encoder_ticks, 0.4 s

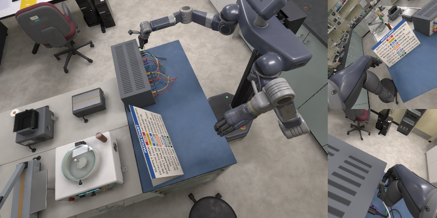R joints 44 87 -81 51 55 -86 102, 649 -444 983, 26 20 -95, 1 -98 -21, 0, tips 18 36 105, 19 56 107, 7 44 67, -10 40 60, -21 40 54. L joints 81 98 -30 86 90 -113 9, 377 432 1261, 0 0 -100, -100 0 0, 96, tips 15 12 123, 21 -106 124, 4 -106 125, -13 -107 122, -28 -104 102. Torso joints 565. Base. Camera 635 669 1994, -1 -47 -88, -96 26 -12
2543,3041,1132,2631,2675,1071,3213,0,18,36,105,19,56,107,7,44,67,-10,40,60,-21,40,54,2971,3167,1704,3028,3071,759,2146,96,15,12,123,21,-106,124,4,-106,125,-13,-107,122,-28,-104,102,565,0,0,2048

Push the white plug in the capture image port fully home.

2526,3046,1120,2606,2684,1081,3212,0,20,51,96,23,40,97,7,44,64,-10,41,58,-21,41,52,2970,3164,1701,3031,3068,761,2145,96,15,12,123,21,-106,124,4,-106,125,-13,-107,122,-28,-104,102,567,0,0,2048
